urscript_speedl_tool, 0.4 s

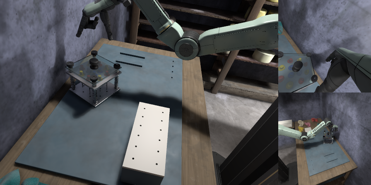R -153 366 772, -7 100 -2, -98 -7 -16, 81, tips 20 -13 147, 20 123 149, 8 52 89, -13 48 79. Base. Camera 1493, 8 66 75, 99 -12 0

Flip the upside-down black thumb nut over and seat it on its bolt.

speedl(in_tool([0.026, -0.026, 0.006, -0.24, -0.47, -0.25]), a=5)
rq_move(120)
set_thumb([-0.001, 0.042, 0.001])
set_index([-0.001, -0.036, 0.003])
set_middle([0.000, 0.000, 0.000])
set_ring([0.000, 0.000, 0.000])
set_base([0.000, 0.000, 0.000])
